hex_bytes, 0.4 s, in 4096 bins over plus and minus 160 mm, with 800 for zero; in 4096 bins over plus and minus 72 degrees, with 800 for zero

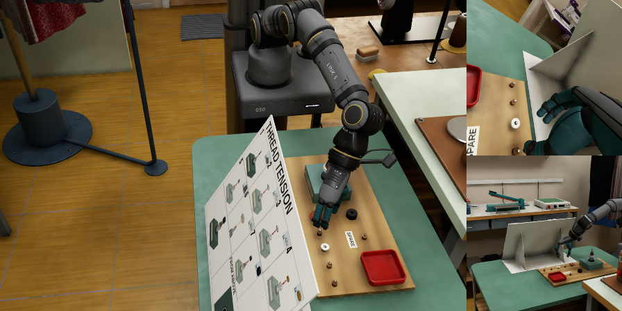R 187 748 634, 0 100 1, -63 1 -78, 35, tips 13 16 104, 20 63 105, 6 63 105. Base. Camera 840, -1 67 74, 100 2 0

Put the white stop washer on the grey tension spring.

83086A9A57FE7FD7B8917800800800800800800800800800800800800
